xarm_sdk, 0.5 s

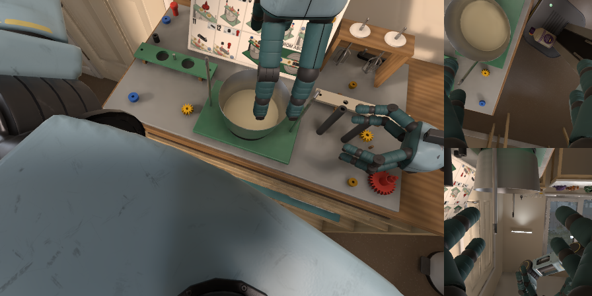R 392 -82 1033, -13 93 -33, -99 -15 -4, 73, tips 18 -45 131, 19 44 131, -19 44 131, -19 -45 131. L 289 88 1211, 1 0 -100, -84 -55 -1, 112, tips 18 66 132, 19 -66 131, -19 -66 131, -19 66 131. Base. Head 35 69. Camera 99 31 1408, 29 21 -93, 57 -82 0
right.set_servo_cartesian([391.6, -82.3, 1033.1, -172.9, 70.6, -74.4])
right.set_gripper_position(556)
right.move_thumb(18.5, -44.7, 131.1)
right.move_index(18.6, 44.5, 131.4)
right.move_middle(-18.6, 44.0, 130.9)
right.move_ring(-18.6, -44.7, 130.8)
left.set_servo_cartesian([289.0, 88.0, 1210.9, -179.4, -0.4, -56.7])
left.set_gripper_position(850)
left.move_thumb(18.2, 66.0, 131.6)
left.move_index(18.6, -66.3, 130.7)
left.move_middle(-18.6, -66.4, 131.0)
left.move_ring(-18.6, 66.4, 131.0)
base.move(0.0, 0.0, 0.0)
head.move(35.0, 68.8)

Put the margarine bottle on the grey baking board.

right.set_servo_cartesian([391.5, -82.1, 1033.2, -173.0, 70.6, -74.4])
right.set_gripper_position(554)
right.move_thumb(18.5, -44.2, 131.5)
right.move_index(18.6, 44.6, 131.4)
right.move_middle(-18.6, 43.7, 131.0)
right.move_ring(-18.6, -44.8, 130.7)
left.set_servo_cartesian([274.6, 134.3, 1214.5, -179.4, 0.0, -34.1])
left.move_thumb(18.3, 66.3, 131.5)
left.move_index(18.6, -66.2, 130.8)
left.move_middle(-18.6, -66.3, 131.0)
left.move_ring(-18.6, 66.3, 131.0)
head.move(35.0, 68.7)
